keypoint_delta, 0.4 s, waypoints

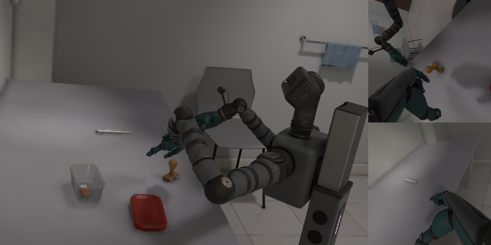R 133 712 1866, -57 57 -59, -55 26 79, 96, tips 15 -12 123, 21 106 124, 4 106 125, -13 107 122, -28 104 102. L 14 667 1498, -64 73 24, -62 -31 -72, 50, tips 14 -2 124, 15 -91 126, 6 -43 74, -10 -40 66, -22 -40 59. Camera 1535, 5 34 94, 99 -15 0

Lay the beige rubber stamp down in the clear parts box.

R500500500500500500500500500 L582522520495473575528503524t500501500i500500500m500500500r500500499l500500500
